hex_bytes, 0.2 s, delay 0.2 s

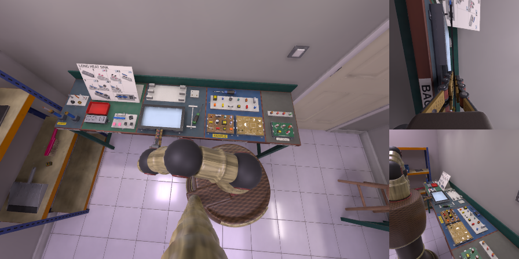R -253 1016 387, 7 -2 100, 0 -100 -2, 3. Base. Camera 1046, 0 93 36, 100 -1 0

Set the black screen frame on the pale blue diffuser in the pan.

80E7B9805800800800FFF800800800
